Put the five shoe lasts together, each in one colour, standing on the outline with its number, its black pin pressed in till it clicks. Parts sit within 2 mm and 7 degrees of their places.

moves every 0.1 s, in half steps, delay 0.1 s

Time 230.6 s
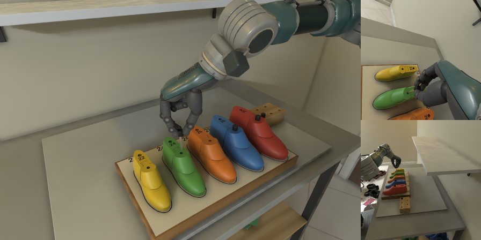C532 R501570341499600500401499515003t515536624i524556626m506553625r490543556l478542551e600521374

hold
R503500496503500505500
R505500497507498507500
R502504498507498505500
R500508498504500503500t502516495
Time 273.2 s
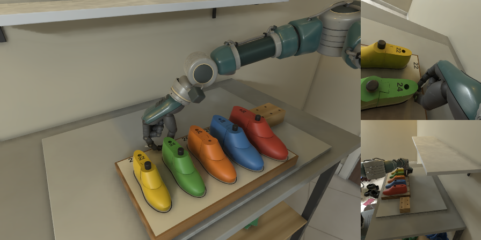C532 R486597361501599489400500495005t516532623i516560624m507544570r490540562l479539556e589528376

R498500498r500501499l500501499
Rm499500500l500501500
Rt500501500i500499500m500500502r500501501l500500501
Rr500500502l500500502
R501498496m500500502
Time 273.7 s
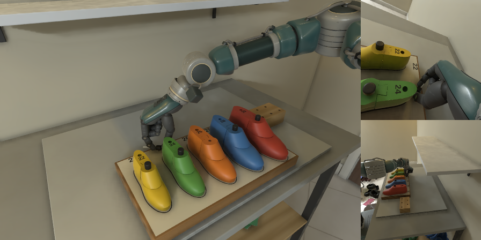C532 R485597361501599489400500495006t515531624i516560625m506544568r490541561l479540555e588528376

R503494494m500500502r500500502
R503492494l501499501
R501490496m500500502
Rl500500501
Rr500500501
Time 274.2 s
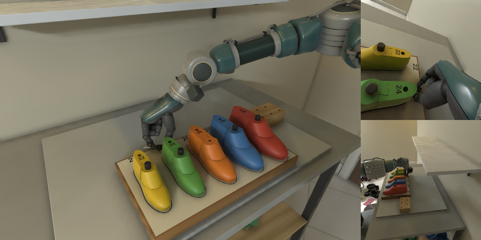C532 R486595360501599489400500495005t515532624i516560625m507544571r490541563l479539557e589527376

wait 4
R501498496
hold
hold
hold
R495496503500496500500t500503499i500497499
R491494509500492500500m500500498r500500498l500500499
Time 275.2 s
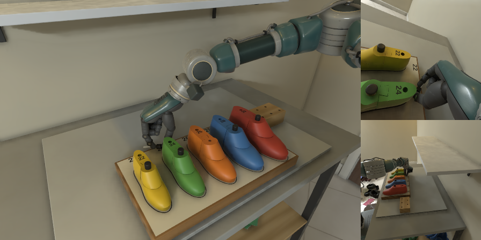C532 R486595360501599489400500494005t515532624i516560625m507544572r490541564l478540558e589527376

R483494518500488500500i500497499m500500497l500500498
R476498527500484500500r500500497
R468502538500480500500t500503500l501500498
R464506541500476498500m500500499
R463512543500476498500e442536498
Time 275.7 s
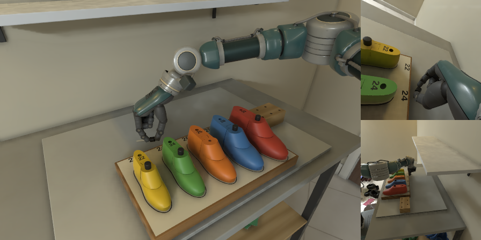C532 R480595369503599489402500480004t515532624i516559625m507544569r490541561l479540555e584533377

R464518541500476500500e442534494
R468524538500478500500i500497499
R473526532500482500500
R480524523500486500500
R486520514502490500500
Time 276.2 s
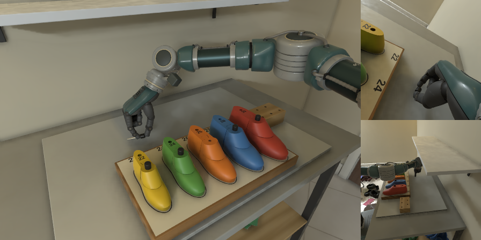C532 R471601379506599489408501461004t515532624i516559625m507544569r490541561l479540555e569542376

R493512505
R498508500
R500504498
hold
hold
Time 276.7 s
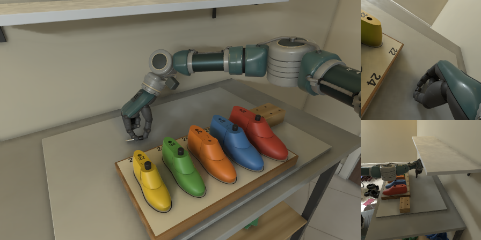C532 R470604381506599490409501458004t515532624i516559625m507544569r490541561l479540555e565545374

hold
R501502496
R501504496
hold
R500500498
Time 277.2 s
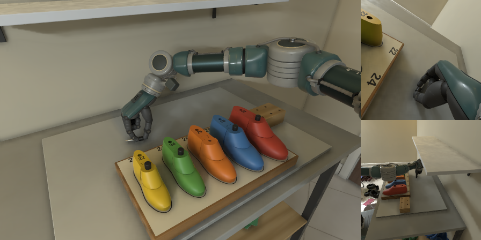C532 R470604381506599490409501458004t515532624i516559625m507544569r490541561l479540555e565545374

hold
Rt500504499i500498500
Rt500503499
Rt500501500i500499500
R500498498t500499500i500501500
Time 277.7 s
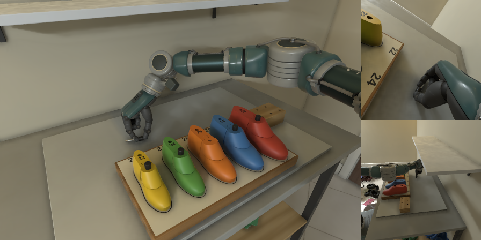C532 R470604381506599490409501458004t515532624i516559625m507544569r490541561l479540555e565546374

Rt500498500
R500492498t500498500i500502500
R500478498498504500500t500497500i499503500
R501466496498510500500t500494500i499507500m500500501r500500501l500500501
R503468496496520499500t500494500i499508500m500500502r500500502l500500502e514476504
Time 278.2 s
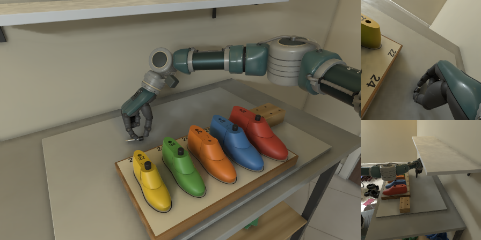C532 R470601381506599489408501460009t515529624i515561625m507544569r490541561l479540555e565545375

R502478498494532497500i500507500l500499502
R502488500492542497500m499500502r500500502l500499502
R502494500490548499500m499500502r500500502l500500502
R502496500490550501500i500501500m500500502l500500502
R502494500490550501500m500500502r500500502e524468501
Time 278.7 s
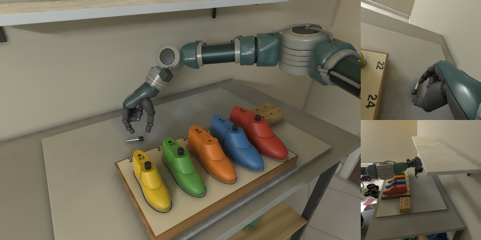C532 R470597381502598480400501494018t515524624i515570625m506544572r491541564l479539558e571539376

R502496498490550501500m500500502
R502496500492550503500
R502498500492546503500
R504496499492544503500
R504498499493542503500
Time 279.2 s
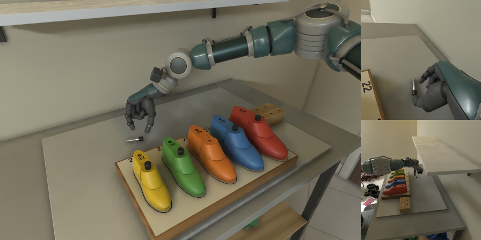C532 R470597381490596473407501538018t515524624i515570625m506543574r491541566l479539559e577529376

R503498496495538505500e501468492
R503498496495534505500e503484496
R502498498493532503500e504498501
R502500498495532503500e506508503
R501500496495532505500e507514505
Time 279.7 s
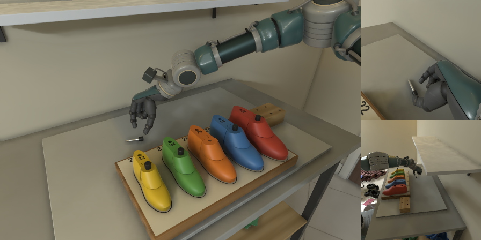C532 R471596382477594473425500566018t515524624i515570625m506543574r491541566l479539559e578521374

R503500496495530505500
R502498498497532504500
R503498496497534506500
R503498496497538508500
R505500497495544507500
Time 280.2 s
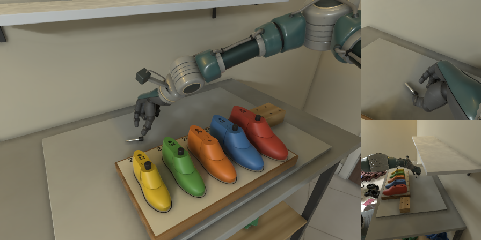C532 R471596381465591479448500585018t515524624i515570625m506543574r491541566l479539559e579523375

R503502494497548510500
R501502494499548510500e478510499
R503502496499544510500
R501508494499534508500
R501514496499522504500
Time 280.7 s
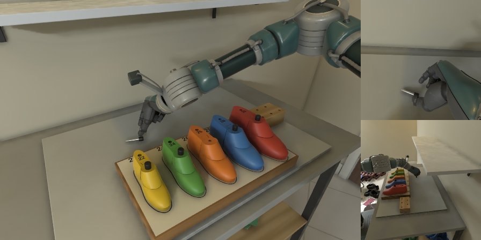C532 R471597382452587494487499599018t515524624i515570625m506543574r491541566l479539559e575526375

R501510496500510502500
hold
hold
hold
R499512496502496498500t500503500i499499500e496502499
R499526492504492499500t500505500i499497500e496510501
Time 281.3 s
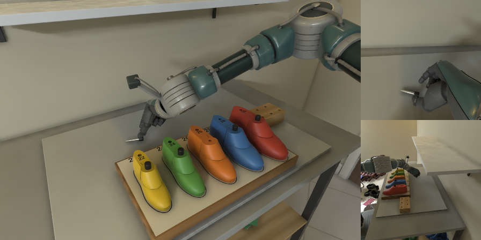C532 R471598382450587497494499600018t515524624i515570625m506543574r491541566l479539559e573528375

R499530494i500497500e494512501
R501524496i500496500e494512501
R501516496i500499500e498512502
R500510498t501506499i501495499m500500499r499500499l500500499
R500506498t500499500i500499500m500500501r499500500l500500501
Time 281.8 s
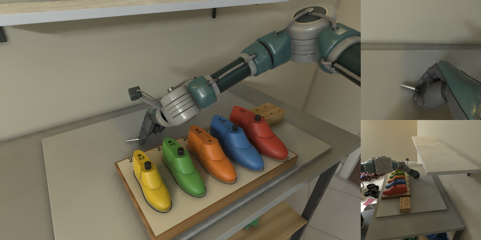C532 R471605381451587497490498599012t515528624i515567625m506543574r491541566l479539559e571530375

Rt500505499i501496499m500500499l501500500
Rt500509497i501492498m500500497r500500497l501501498
Rt500513496i501488497
Rt499507498i500494499m500500497l501500497
R500498498t499506499i501494499m500500497r500500497l501500498
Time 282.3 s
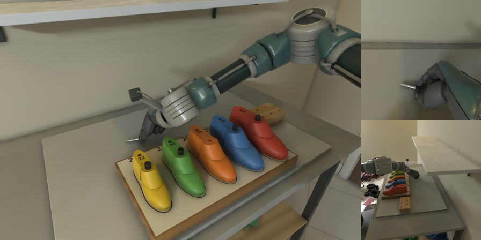C532 R471605381451587497490498599001t517536622i516560624m506543571r490541563l479540557e571531375

Ri501494498m500500497l500500498
R501498496t499508498i501492497m500500497r500500497l500500498
Rt499504499i500495499m500500497r500501497l500500498
Rt499501500i500499500m500500497l500501498
Rm500501498
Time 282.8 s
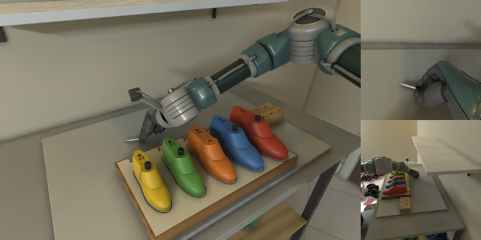C532 R471605381451587497490498599001t516536623i516560624m507544566r490541559l479540554e571531375

Ri500497500m500501500r500501499
Rr500501500
Rt500502500i501496499
Rt500503500
R498498498
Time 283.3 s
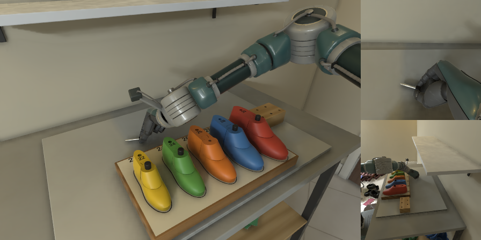C532 R471605381451587497490498600002t516535623i516560625m507544565r490542558l478541553e571531375

R498494498t500505499i501495499
R498488498t500504499i500496499
R500476498
R503468496500498500500i500495499
R507462491501498492500
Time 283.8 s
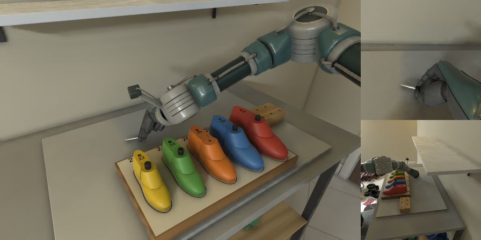C532 R471602381451587497490498599002t516536624i516560625m507545565r490542558l478541553e572530375

R514456488502496484500e499458490
R523456479504492472500e494446483
R532460472508490461500
R539464465509490453500t500506498i501494498
R542462464509488451500t500507498i501493498
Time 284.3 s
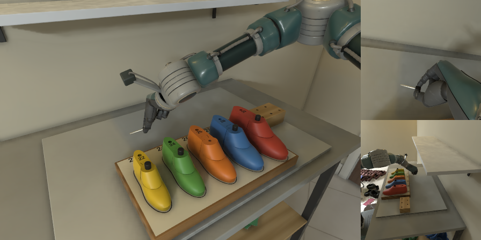C532 R477592377469595498484497599002t516536624i516560625m507545565r490542558l478541553e572518371

R542462464511488451500t500508498i501492498m500500499r500500499l500501499
R542464464513488451500t501510497i502491497m500500498r500501498e470450467
R542466462515488450500t501511497i502489497l500501499
R542466462515486450500t502512496i502488496
R542468462517486452500l500500499
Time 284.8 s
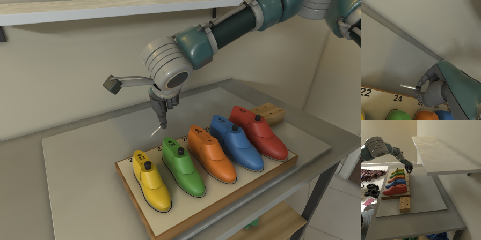C532 R490583368513599508472496596001t516536624i516559625m507545564r490543557l478542552e565505363

R544470462517488452500t502513496
R542472460519488452500t501511496i501489496m500501499e462468456
R542472458519488452500t501512496i502488496e462468452
R544472458521488453500
R544476458521488454500t501511496i502489496
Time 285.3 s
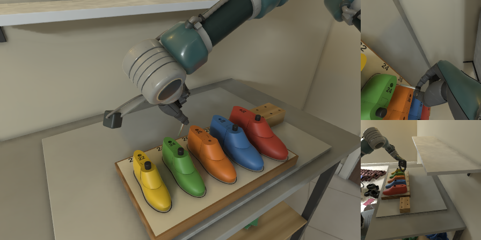C532 R503574359552581527458496591001t516536624i516559625m507545563r490543556l478542551e556495352

R542482462520488458500t501513496i501488496
R539488469519490464500
R531498478516492474500t501511497i501490497
R520506485509496483500t501506498i501494498
R509506491503498490500t501505498i501495498m500499501l501500501
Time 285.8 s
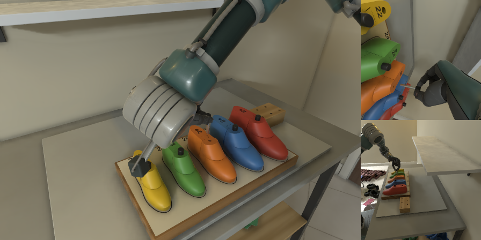C532 R515569352572552546448497585001t516537624i516559625m507545563r490543556l478542551e548492343

Rm500499502r500499501
R500500498m500499503r500499502l501499502
R500500498
hold
hold
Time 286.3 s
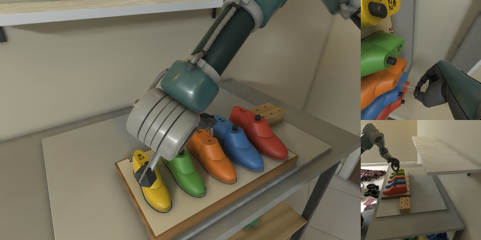C532 R516570351574548547447498585001t516536624i516559625m507544565r490542558l479541553e546492342

R501502496499500506500
R503504494498500512500
R503504496498500512500
R503504496501500510500
R501506496
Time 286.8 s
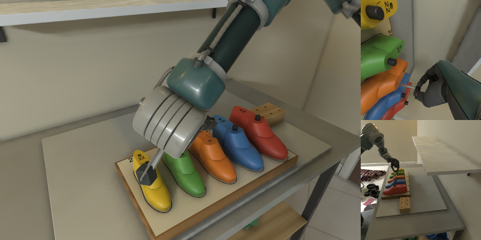C532 R516571351570554547447495585001t516536624i516559625m507544566r490542558l479541553e548492343

R499504496500500502500
R498502498
R500500498
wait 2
R500502498
R500504498
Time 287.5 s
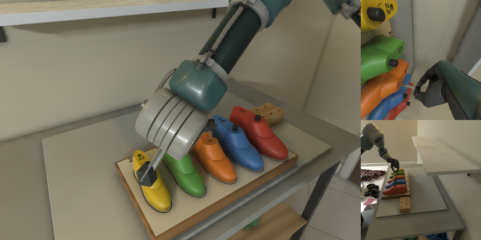C532 R516572350569555547447494585001t516536624i516559625m507544566r490542558l479541553e548492344

R501508496e493500495
R499508496
R499506496
Rt502506499i501492498
Rt499504499i500497499
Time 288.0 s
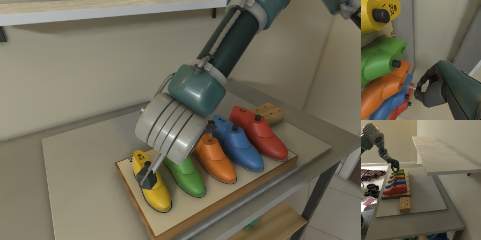C532 R516574350569555547447494585000t516538623i516557624m507544566r490542558l479541553e547493343

Rt499502500i500499500
Rt498497502i499503502m499499509r500498508l500499507
Rt499500502i499501502
Rt499502501i500498501l500499505
Rt500504500i501495500
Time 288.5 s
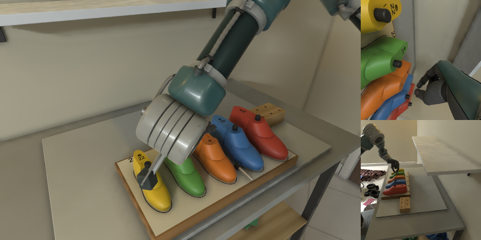C532 R516574350569555547447494585000t515539625i516557626m506543573r490540565l479539558e547493343

Rt500503499i500497499
Rt501508497i501493497m500500499r500500499l500500499
Rt501512496i502489496m501500498r500500498l501500498
R503498496500502502500t501508497i501492497
R507496495497504506500t501498499i500501499l501500500
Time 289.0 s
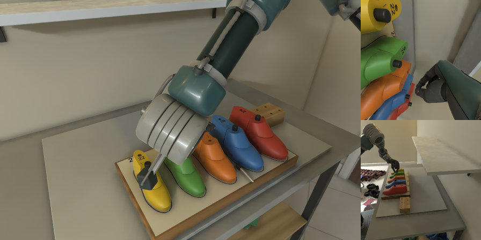C532 R516574350569555547447494585000t515543624i516553625m506543573r490540565l479539559e547493343

R513500494492510513500t500489500i499509500m500500501r500500501l500500501
R522510491489514521500t500487500i499511500r500500502
R530518490486518528500l500500501
R534522489483522534500
R536524487481524536500
